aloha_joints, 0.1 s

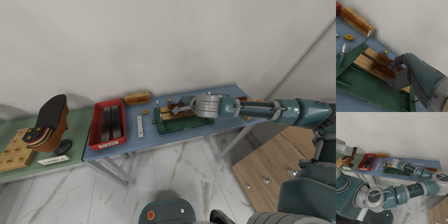R joints 94 61 -104 130 37 -63 78, 515 -136 865, 20 4 -98, 97 11 20, 23, tips 15 29 124, 24 67 125, 6 67 125, -10 42 56, -22 42 51. Torso joints 580. Base. Camera 131 -13 1299, 66 -7 -75, -11 -99 0
[1.640, 1.069, -1.808, 2.264, 0.648, -1.091, 1.361, 0.24, 0.015, 0.029, 0.124, 0.024, 0.067, 0.125, 0.006, 0.067, 0.125, -0.010, 0.042, 0.056, -0.022, 0.042, 0.051, 0.580, 0.000, 0.000, 0.000]

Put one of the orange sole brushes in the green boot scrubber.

[1.677, 1.027, -1.801, 2.184, 0.841, -1.100, 1.261, 0.09, 0.017, 0.045, 0.119, 0.023, 0.057, 0.122, 0.006, 0.058, 0.122, -0.011, 0.043, 0.056, -0.021, 0.042, 0.051, 0.580, 0.000, 0.000, 0.000]
